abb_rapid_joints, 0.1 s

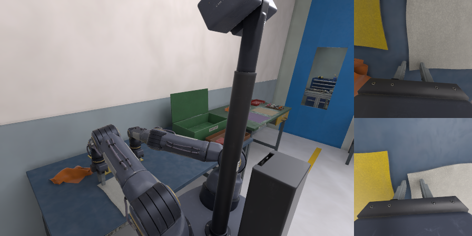R joints -25 96 -81 41 66 79 80, 644 -115 825, -9 0 -100, -100 2 9, 36. L joints -9 79 -9 43 -12 66 -79, 638 116 825, -9 0 -100, -100 2 9, 36. Torso joints 570. Base. Camera -239 452 1523, 66 -68 -33, -70 -71 6
T_ROB_R: MoveAbsJ [-24.8,96.4,-80.7,40.7,66.2,78.9,80.2], vmax, fine, tool0;
T_ROB_R: g_MoveTo 36.3;
T_ROB_L: MoveAbsJ [-8.6,78.9,-8.9,43.0,-11.6,66.2,-78.8], vmax, fine, tool0;
T_ROB_L: g_MoveTo 36.3;
Set_torso [570.3];
Set_base [0.0,0.0,0.0];

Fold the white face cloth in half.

T_ROB_R: MoveAbsJ [-24.2,97.0,-80.4,39.8,66.1,78.3,80.6], vmax, fine, tool0;
T_ROB_L: MoveAbsJ [-8.3,79.7,-8.9,42.6,-11.7,65.6,-78.8], vmax, fine, tool0;
Set_base [0.0,0.1,0.0];
